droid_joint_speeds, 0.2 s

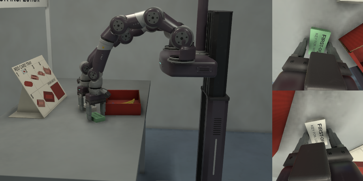R joints -19 74 26 35 0 44 -119, 550 -23 18, 0 -1 -100, 67 74 -1, 69. L joints -8 56 35 68 0 20 -43, 478 131 18, 0 0 -100, -77 -64 0, 69. Torso joints 790. Base. Camera 241 1696 580, 2 -97 -26, -100 -2 1

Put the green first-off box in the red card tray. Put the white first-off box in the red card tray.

[0.01, -0.04, 0.04, 0.03, 0.01, -0.07, -0.01, 0.30, 0.00, 0.00, 0.00, 0.00, 0.00, 0.01, 0.00, 0.30, 0.000, 0.000, 0.000, 0.00]
